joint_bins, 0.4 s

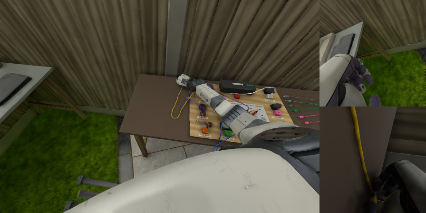R joints 29 35 -28 54 42 -15 -61, 698 -466 802, 53 -56 -64, 73 68 0, 9, tips 17 30 106, 18 64 107, 7 44 74, -10 40 66, -21 39 60. L joints -19 63 51 125 73 -92 12, 389 469 1137, 0 0 -100, -100 1 0, 10, tips 17 -29 107, 18 -65 108, 6 -43 74, -10 -40 66, -21 -40 59. Torso joints 773. Base. Head -22 55. Camera 115 -27 1474, 53 -22 -82, -38 -93 0

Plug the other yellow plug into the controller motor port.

128 128 128 128 128 128 128 4 128 132 129 129 123 128 128 128 128 128 128 128 128 128 128 128 128 128 128 128 128 128 27 128 128 128 128 128 128 128 128 128 128 128 128 128 128 128 128 128 128 128 128 128
